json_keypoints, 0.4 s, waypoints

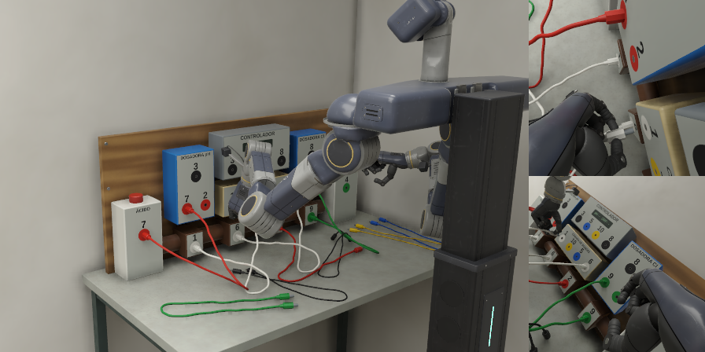R 495 -323 218, 52 31 -80, 62 51 60, 12, tips 17 28 106, 17 67 108, 6 43 74, -10 40 66, -21 39 59. L 639 92 153, 51 -56 -65, 7 -73 68, 3, tips 15 -34 106, 18 -59 109, 7 -46 61, -10 -44 55, -22 -42 50. Base. Camera -866 1221 769, 75 -61 -26, -63 -78 1
{"right": {"points": [432.6, -359.6, 313.6, 484.7, -331.0, 208.2, 504.7, -314.5, 227.5], "thumb": [16.9, 27.7, 106.2], "index": [17.4, 66.7, 107.6], "middle": [6.1, 43.5, 73.9], "ring": [-9.8, 40.0, 66.0], "little": [-21.2, 39.2, 59.2]}, "left": {"points": [577.9, 159.4, 231.6, 639.7, 83.8, 161.0, 638.1, 100.4, 145.5], "thumb": [15.4, -34.4, 106.0], "index": [18.4, -58.7, 108.7], "middle": [6.7, -45.7, 61.1], "ring": [-10.4, -43.8, 55.0], "little": [-22.5, -42.3, 49.5]}, "base": [0.0, 0.0, 0.000]}

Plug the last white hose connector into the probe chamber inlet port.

{"right": {"points": [432.0, -359.6, 314.0, 484.2, -331.0, 208.5, 504.3, -314.3, 228.0], "thumb": [17.0, 27.7, 106.2], "index": [17.3, 66.5, 107.5], "middle": [6.1, 43.7, 73.9], "ring": [-9.9, 39.9, 65.9], "little": [-21.0, 39.2, 59.2]}, "left": {"points": [590.7, 159.4, 235.3, 647.5, 84.3, 160.3, 645.4, 98.9, 146.7], "thumb": [19.0, -49.0, 98.1], "index": [21.4, -42.7, 99.5], "middle": [6.8, -45.7, 62.0], "ring": [-10.4, -43.9, 55.4], "little": [-21.6, -41.9, 50.4]}, "base": [0.1, 0.0, 0.000]}
